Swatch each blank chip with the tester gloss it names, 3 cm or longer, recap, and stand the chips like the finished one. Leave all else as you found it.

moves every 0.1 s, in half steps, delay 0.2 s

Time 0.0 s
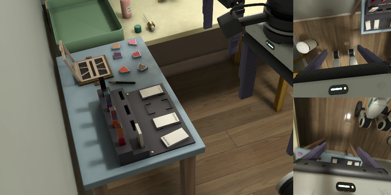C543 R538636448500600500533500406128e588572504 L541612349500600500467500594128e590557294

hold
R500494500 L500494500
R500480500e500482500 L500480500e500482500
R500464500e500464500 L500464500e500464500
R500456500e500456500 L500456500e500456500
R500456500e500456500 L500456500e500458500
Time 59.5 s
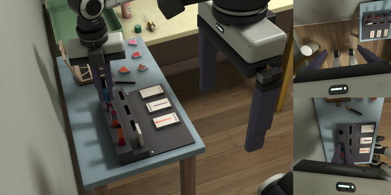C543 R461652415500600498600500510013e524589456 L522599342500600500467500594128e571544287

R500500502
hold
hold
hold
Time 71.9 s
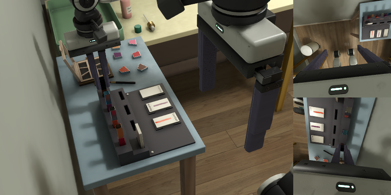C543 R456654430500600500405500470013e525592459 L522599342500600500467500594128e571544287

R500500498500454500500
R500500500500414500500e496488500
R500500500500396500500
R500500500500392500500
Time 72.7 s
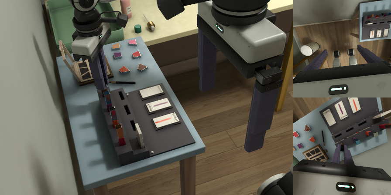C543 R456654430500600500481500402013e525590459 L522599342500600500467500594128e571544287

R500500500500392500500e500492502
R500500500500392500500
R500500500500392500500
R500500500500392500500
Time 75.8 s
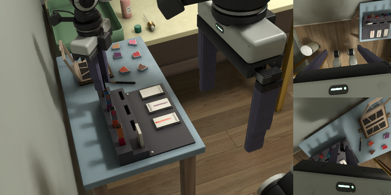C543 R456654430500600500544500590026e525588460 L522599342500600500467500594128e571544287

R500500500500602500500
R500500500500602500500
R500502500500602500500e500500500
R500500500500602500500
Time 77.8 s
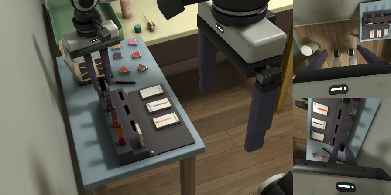C543 R456654430500600500405500468026e525591459 L522599342500600500467500594128e571545287

hold
hold
R500500500500500500483
hold
hold
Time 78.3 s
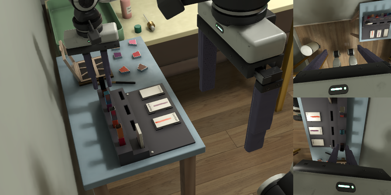C543 R456654430500600500401500484026e525591459 L522599342500600500467500594128e571545287

hold
hold
hold
R500500498500476500495
R502498498500434500500
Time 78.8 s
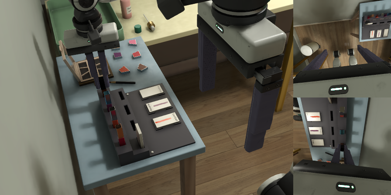C543 R456654430500600500401500484013e525591459 L522599342500600500467500594128e571545287

R502498498500406500500
R502500500500398500500
R500500500500396498500
R500500500500396498500e498490498
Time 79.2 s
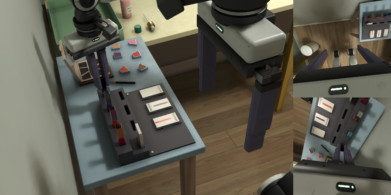C543 R456654430499600500423500437013e525591459 L522599342500600500467500594128e571545287

R500500500500398500500
R502500500500398500500
R500498500500396500500
R500498500500396500500
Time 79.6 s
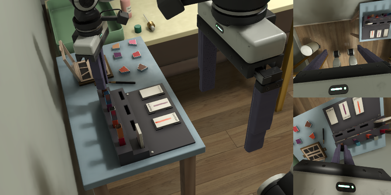C543 R456654430500600500491500400013e525590459 L522599342500600500467500594128e571544287

R500498500500398500500
R500498500500398500500e500494500
R500498500500396500500
R500498500500396500500
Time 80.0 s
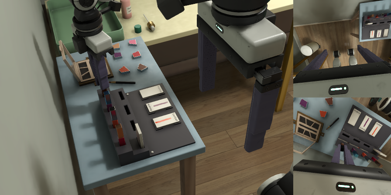C543 R456653430500600500564500423013e525590459 L522599342500600500467500594128e571545287

R500500500500396500500
R500500500500396502500e500492504
R500500500500398502500
R500500500500398500500
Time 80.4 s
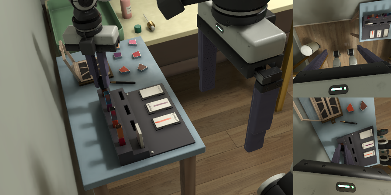C543 R456653430501600500598499482013e525589459 L522599342500600500467500594128e571544287

R500490500500424500500
R500472500500472500500
R500458500500510500500
R500452500500530500500
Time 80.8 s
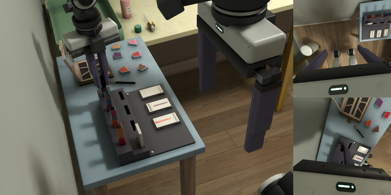C543 R456652430500600500585500552013e525588459 L522599342500600500467500594128e571544287

R500454500500536500500
R500458500500532500500
R500470500500524500500
R500484500
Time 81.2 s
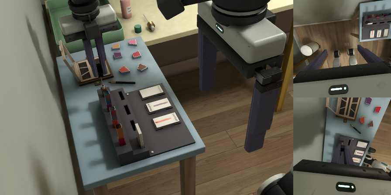C543 R456643430500600500593500536013e525584459 L522599342500600500467500594128e571544287

R500496500500504500500
hold
hold
hold
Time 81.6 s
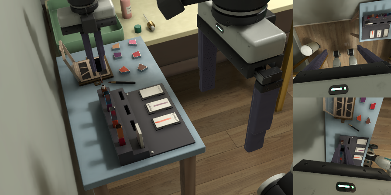C543 R456638430500600500597500525013e524583459 L522599342500600500467500594128e571544287

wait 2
R518498506
R535494511e520498542
R557492519e533496561
R574494522500500498500
R580510525
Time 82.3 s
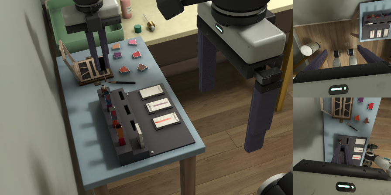C543 R460638431499600500597501525013e527583464 L522599342500600500467500594128e571544287

R574532524
R555560519
R535576511
R520572506
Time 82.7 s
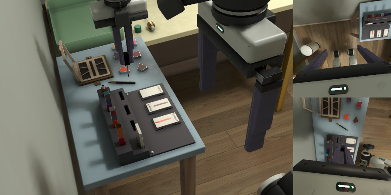C543 R476640436499600500597501525013e537584479 L522599342500600500467500594128e571544287

R510556503
R504538500
R500522500
R498510500
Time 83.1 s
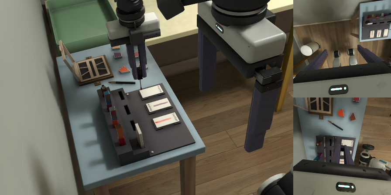C543 R481655438500600500597500525013e541588483 L522599342500600500467500594128e571544287

hold
hold
R506504503
R510504503
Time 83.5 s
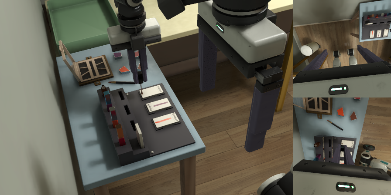C543 R481658438500600500597500525013e542589483 L522599342500600500467500594128e571544287

R516504505
R518504506
R519504508
R519504508
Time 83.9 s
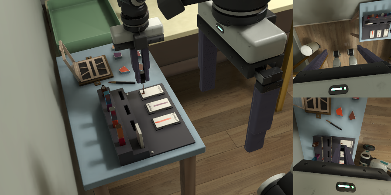C543 R483658438499600500597501525013e543589484 L522599342500600500467500594128e571544287

R519504508
R519504508
R520504506
R519504508
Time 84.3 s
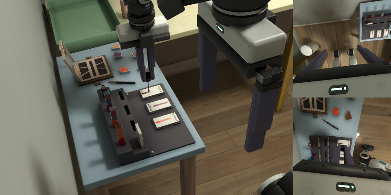C543 R487658439499600500597501525013e546588487 L522599342500600500467500594128e571544287

R516504505
R512504505
R508502503
R504498502
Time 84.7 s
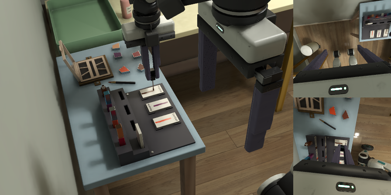C543 R490658440499600500597501525013e548587489 L522599342500600500467500594128e571544287

R502486502
R500474500
R500480500
R500494500
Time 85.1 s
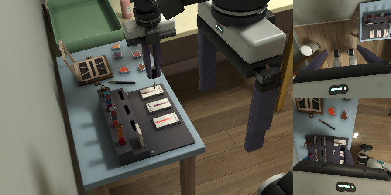C543 R491657441500600500597500525013e549587489 L522599342500600500467500594128e571544287

hold
hold
R492478497
R482454494
R467434489e470484477
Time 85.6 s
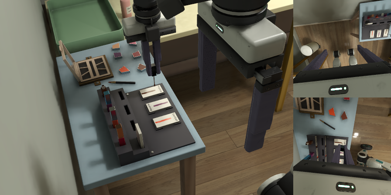C543 R491654441500600500597500525013e549586489 L522599342500600500467500594128e571544287

R449424484
R428436478
R412460472
R402484470
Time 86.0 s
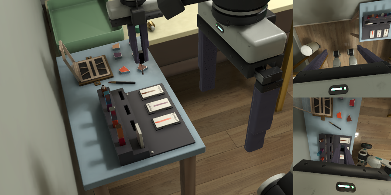C543 R484641438500600500597500525013e543584484 L522599342500600500467500594128e571544287

R402500470
R424512475
R449518486
R472514494
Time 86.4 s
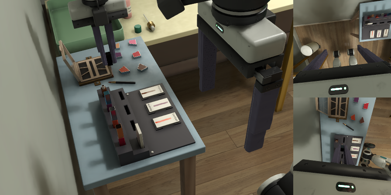C543 R461636431502600499597499525013e528583466 L522599342500600500467500594128e571544287

R488508497
R496504500
hold
hold
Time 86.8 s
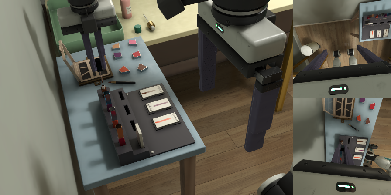C543 R456638430500600500597500525013e524583459 L522599342500600500467500594128e571544287

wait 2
R500508500500522500500
R500518500500544500500
R500524500498550500500
R500528500498548500500
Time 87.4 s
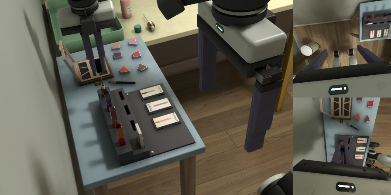C543 R456640430500600500599500513013e524583459 L522599342500600500467500594128e571544287

R498534502496550498500e500510500
R498542502496550498500e502510502
R500540502496540498500
R500532502496520500500
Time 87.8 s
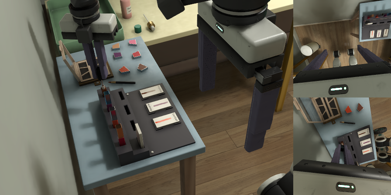C543 R456647430501600498597499475013e525586459 L522599342500600500467500594128e571544287

R500516498498470502500
R501504494500420504500
R503504494504398504500
R503504494504402502500
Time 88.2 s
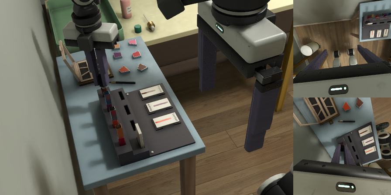C543 R456652430501600496598498480013e525588460 L522599342500600500467500594128e571544287

R500504498502440502500
R500502500502480500500
hold
R500500502500500500500
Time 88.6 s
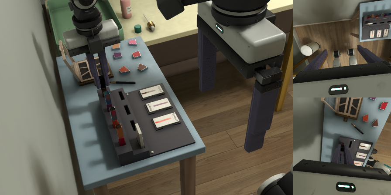C543 R456653430500600499593500536013e525589459 L522599342500600500467500594128e571544287

hold
hold
R500504500
R500508500500508500500
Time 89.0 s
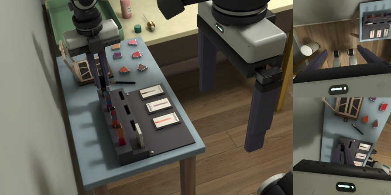C543 R456653430500600500593500537013e525589459 L522599342500600500467500594128e571544287

R500506500500542500500
R500502500500578500500e498496500
R500504500500594500500
R500502500500596500500
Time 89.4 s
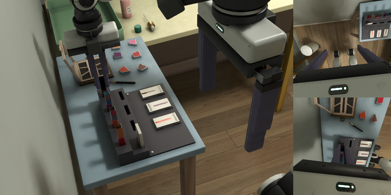C543 R456653430500600500599500515013e525589459 L522599342500600500467500594128e571544287

R500502500500596500500
R500502500500596500500
R500502500500598500500
R500502500500598500500
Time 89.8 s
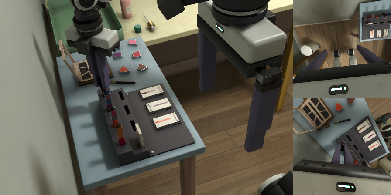C543 R456654430500600500588500452013e525589459 L522599342500600500467500594128e571544287

R500502500500596500500e500500500
R500502500500596500500
R500502500500598500500
R500502500500598500500
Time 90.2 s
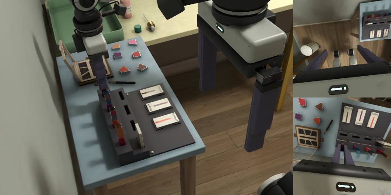C543 R456654430500600500524500403013e525590459 L522599342500600500467500594128e571544287

R500502500500596500500e498502498
R500502500500596500500
R500502500500598500500
R500502500500598500500
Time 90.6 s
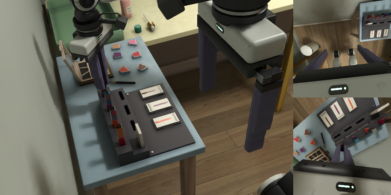C543 R456654430500600500452500412013e525591459 L522599342500600500467500594128e571544287

R500502500498596500500e498500500
R500502500498590500500
R500502500500556500500
hold
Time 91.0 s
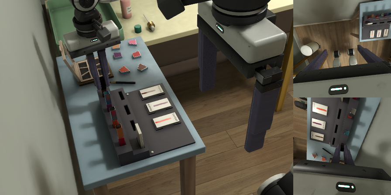C543 R456654430500600500408500460013e525592459 L522599342500600500467500594128e571544287

R500502500500502500500
hold
R500502500500500500513
hold
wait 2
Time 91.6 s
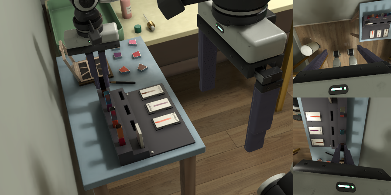C543 R456654430500600500401500484013e525592459 L522599342500600500467500594128e571544287

R500500500
hold
R500498500500494500500
R500498500500456500500
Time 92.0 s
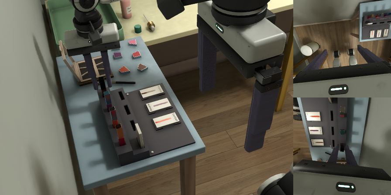C543 R456654430500600500401500484026e525592459 L522599342500600500467500594128e571544287

R500498500500418500500
R500500500500402500500
R500500500500398500500e498488502
R500500500500396500500
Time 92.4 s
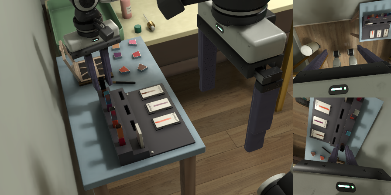C543 R456654430500600500412500453026e525592459 L522599342500600500467500594128e571544287

R500498500500398500500
R500500500500398500500
R500500500500398500500
R500500500500398500500
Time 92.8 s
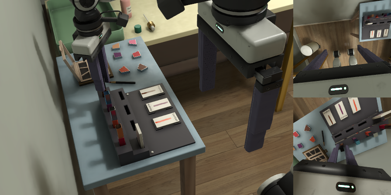C543 R456654430500600500480500402026e525590459 L522599342500600500467500594128e571544287

R500500500500398500500
R500500498500398500500
R500500498502398500500e498490500
R500500500502398500500
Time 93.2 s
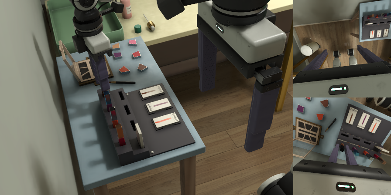C543 R456654430500600499555499417026e525590459 L522599342500600500467500594128e571544287

R500500502500398500500
R500500500498398500500
R500500500500396500500
R500500500500396500500
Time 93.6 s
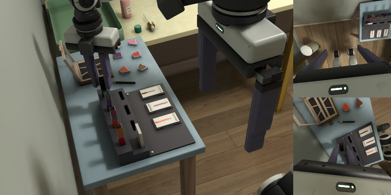C543 R456654430500600500598500480026e525589459 L522599342500600500467500594128e571545287

R500500500500398500500e502494502
R500500500500398500500
R500500500500398500500
R500502500500398500500
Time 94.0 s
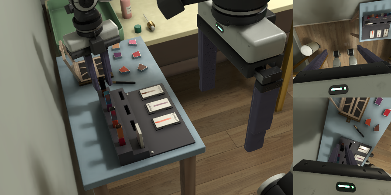C543 R456654430500600500583500555026e525589459 L522599342500600500467500594128e571544287

R500500500500398502500
R500500500500398502500e501492506
R500500502500406500500
R498500502500442500500
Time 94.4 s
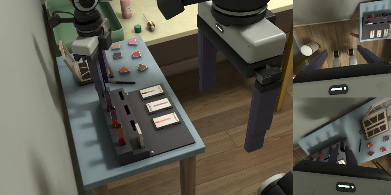C543 R456654430500600500520500598026e525589460 L522599342500600500467500594128e571544287

R500500500500480500500
hold
hold
R500500500500500500483
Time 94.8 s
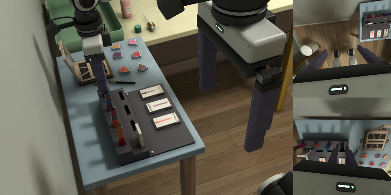C543 R456654430500600500484500599026e525588460 L522599342500600500467500594128e571544287

hold
hold
hold
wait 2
R500500500500508500500
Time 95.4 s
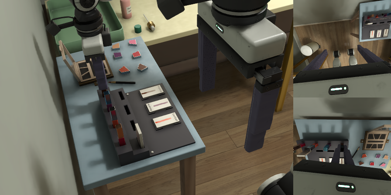C543 R456654430500600500484500599013e525588460 L522599342500600500467500594128e571544287

R500500500500544500495
R498500500500584500500
R498500500500602500500
R500500500500604500500
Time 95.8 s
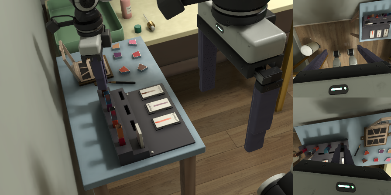C543 R456654430500600500507500600013e525588460 L522599342500600500467500594128e571544287

R500500500500604500500e502498502
R500500500500604500500
R500500500500604500500
R500500500500604500500
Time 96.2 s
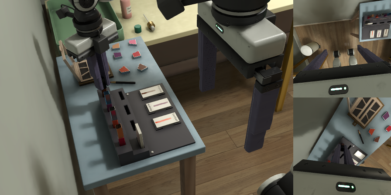C543 R456654430500600500577500564013e525589459 L522599342500600500467500594128e571544287

R500500500500604500500
R500500500500604500500e500500500
R500500500500604500500
R500500500500604500500
